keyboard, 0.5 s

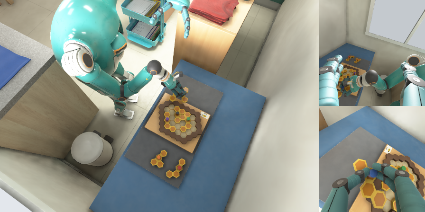R 127 907 447, 65 73 -20, 5 -30 -95, 6, tips 0 -12 145, 12 9 145, -12 14 146. L 41 557 566, -34 29 -89, -94 -19 29, 126, tips 0 75 145, 12 -74 147, -12 -74 147. Base. Camera 1017, 0 93 37, 100 0 0

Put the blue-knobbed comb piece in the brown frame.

R> a7 s38 q21 x6 index 0 -1 0 middle 0 -1 0
